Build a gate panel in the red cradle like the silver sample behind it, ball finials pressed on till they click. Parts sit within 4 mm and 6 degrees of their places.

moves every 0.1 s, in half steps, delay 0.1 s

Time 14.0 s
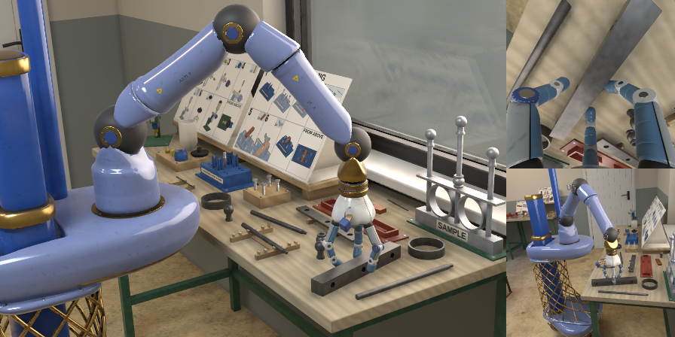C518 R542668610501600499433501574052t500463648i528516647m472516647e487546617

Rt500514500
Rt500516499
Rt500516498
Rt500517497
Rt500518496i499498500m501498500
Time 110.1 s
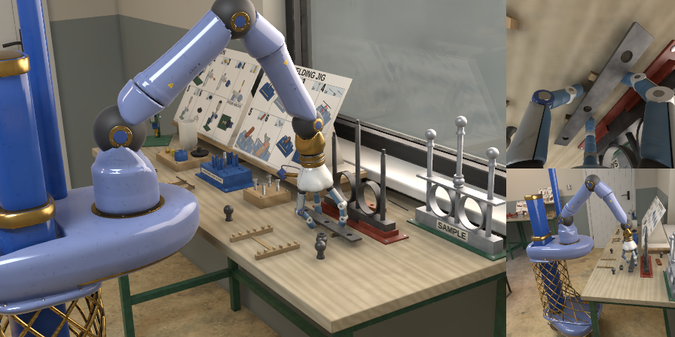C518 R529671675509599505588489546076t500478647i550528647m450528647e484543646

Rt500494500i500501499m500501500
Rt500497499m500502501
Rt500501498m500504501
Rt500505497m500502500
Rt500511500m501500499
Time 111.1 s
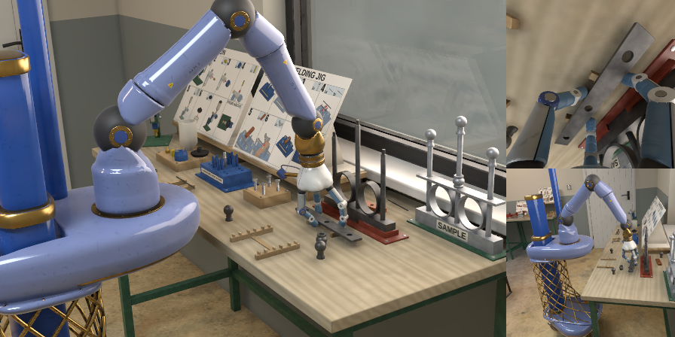C518 R529671675510599505588489546070t500488645i550531646m450531647e484543645

Rt500513496i500495501m500495500
Rt500514495i499492501m500492500
Rt500514494i499488501m500489500
Ri498486501m501487500
Ri496485500m502486499
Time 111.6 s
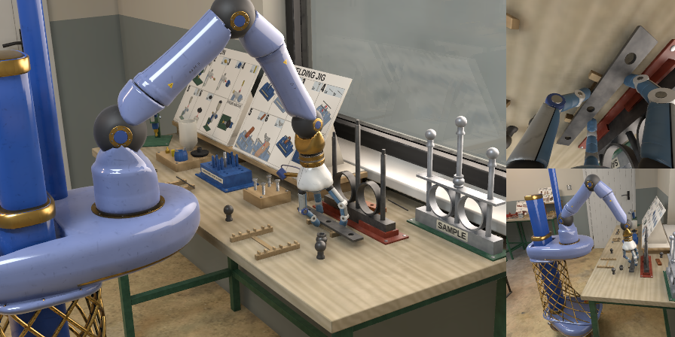C518 R529671675510599505588489546069t500491647i550532647m449532647e484543645

hold
hold
R499484498
R499466498
R500448500
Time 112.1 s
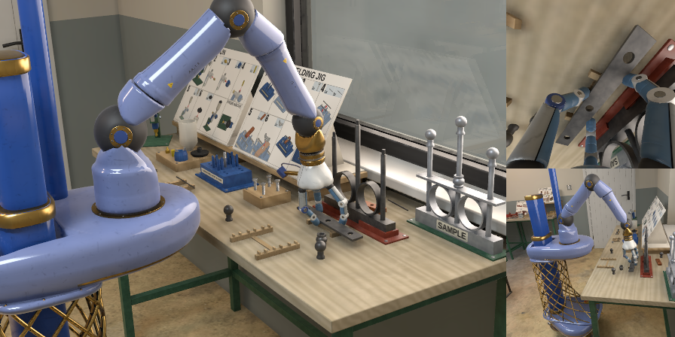C518 R529668675509599505588489546069t500489648i550530647m450530646e483541644

R502434499
R501418498
R503406495501500498500
R504400493503498495500
R505402490503498495500
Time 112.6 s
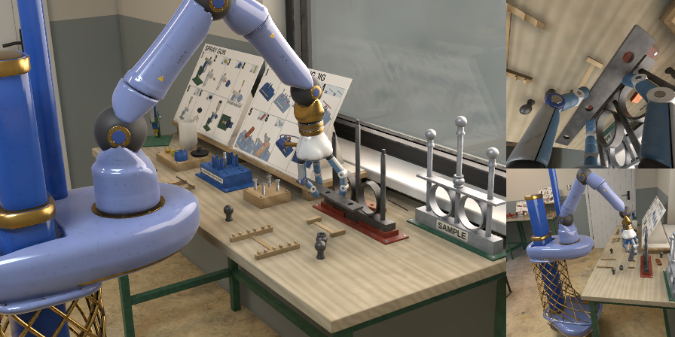C518 R530647674512599506588487546069t500489648i550530647m450529646e471530639

R507400488503500495500
R509400487502500493500
R510400485504498493500
R513402488504498493500
R522404489503498491500
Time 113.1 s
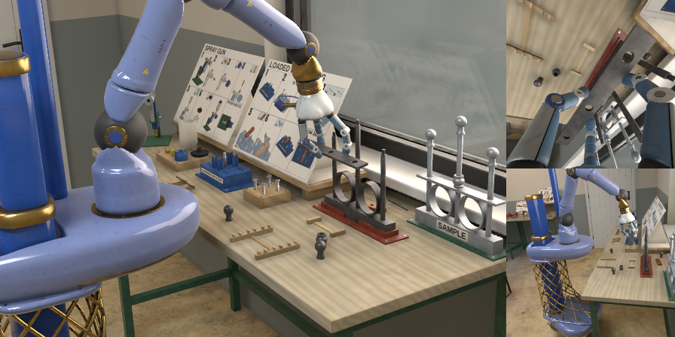C518 R532620671518598510586480547069t500489648i550530647m450529646e456521634

R532408495503498491500
R542422502504498493500
R551440510504498493500
R561466522
R565486531501500496500
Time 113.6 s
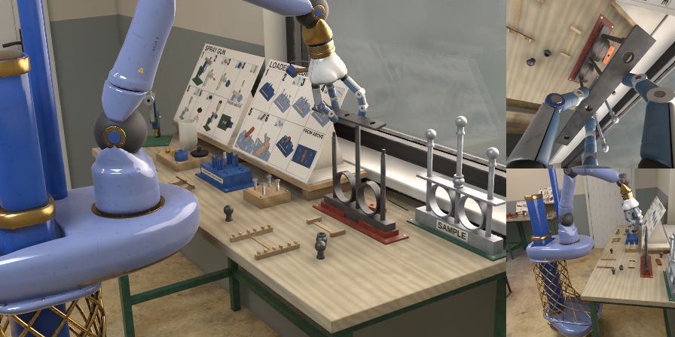C518 R544603673523596513584473548069t500489648i550530647m450529646e457521634

R562502532
R548508527
R527506515
hold
R500498500
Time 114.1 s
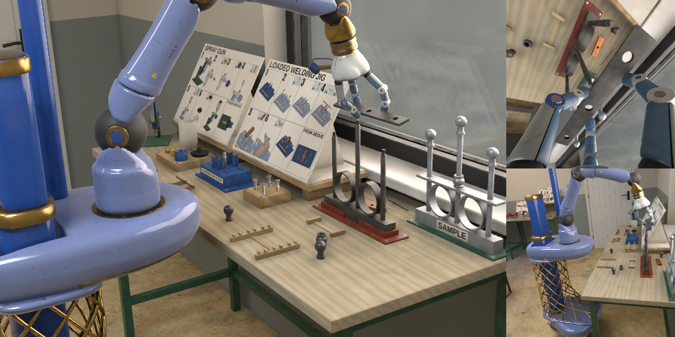C518 R554604678524596513584472547069t500489648i550530647m450529646e467527636

hold
R497498503
R486500510497500505500
R475502520495498510500
R474506524496498507500
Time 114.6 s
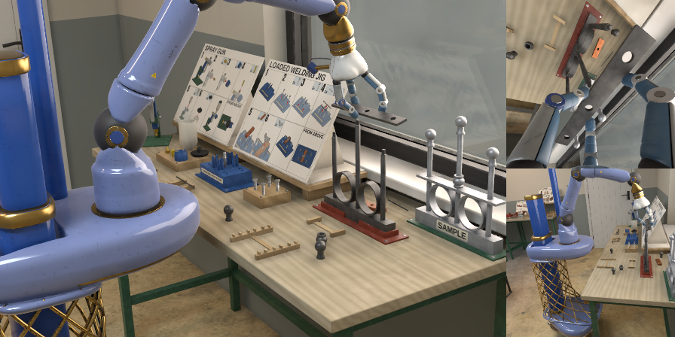C518 R552604680521597512584476548069t500489648i550530647m450529646e467527637

R475510522
R482512516
R490512507
R497512503
R496512501
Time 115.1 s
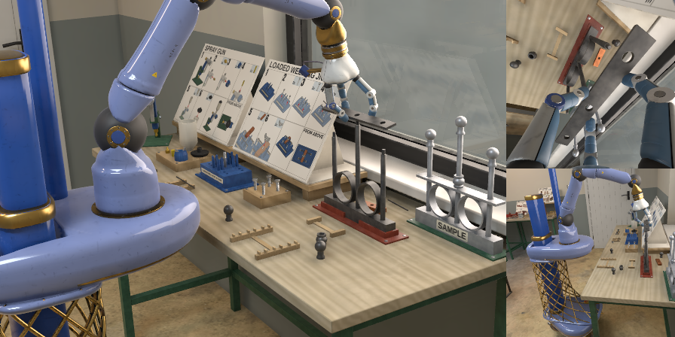C518 R548608684520597511584477549069t500489648i550530647m450529646e466527639

R496510499
R498508499
R498508499500500500500e506504492
R498508499e506504492
Re503500497
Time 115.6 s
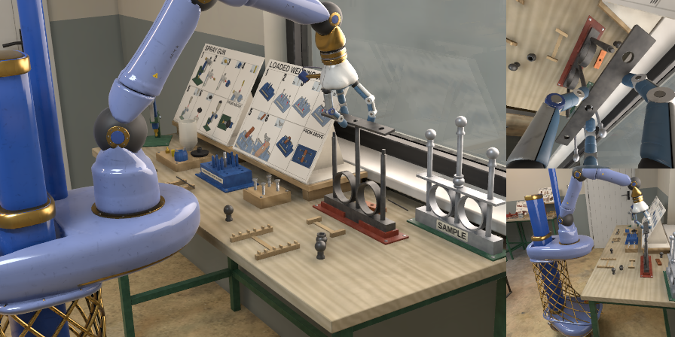C518 R547611684519597511584478549069t500489648i550530647m450529646e467527638

R500500500
R503500503
R507500504
R505500503
R500500500
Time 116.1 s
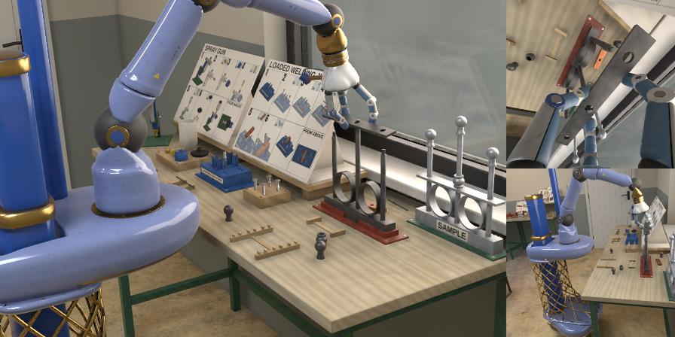C518 R548612684519597511584478549069t500489648i550530647m450529646e468528638

R498502499
R495502497
hold
hold
hold
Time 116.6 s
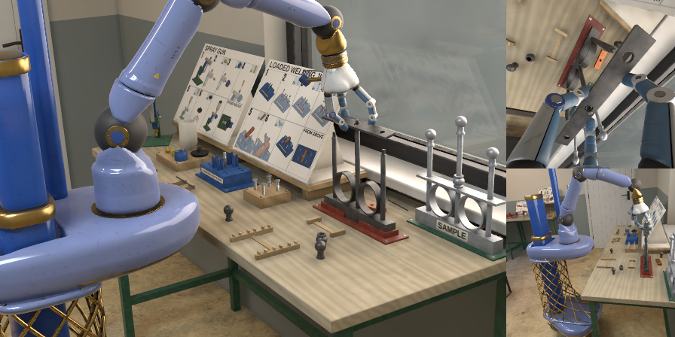C518 R548613684519597511584477549069t500489648i550530647m450529646e468528638

R501506498
R501514498
R501522498499498498500
R500524500
R500524500
R500520500
